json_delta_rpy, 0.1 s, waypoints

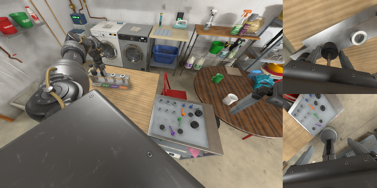R 367 -123 1359, 0 0 -100, 0 -100 0, 110. L 388 785 998, 0 0 -100, -9 -100 0, 61. Base. Head 42 53. Camera 105 50 1591, 45 40 -80, 66 -75 0

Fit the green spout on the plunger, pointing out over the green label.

{"right": {"position": {"x": 0.6, "y": -0.4, "z": -0.2}}, "left": {"position": {"x": 0.0, "y": 0.0, "z": 30.0}, "rotation": {"roll": 0.0, "pitch": 0.0, "yaw": 0.2}}, "base": {"forward": 0.0, "left": 0.0, "turn_left": 0.1}, "head": {"pan": -0.5, "tilt": 0.0}}
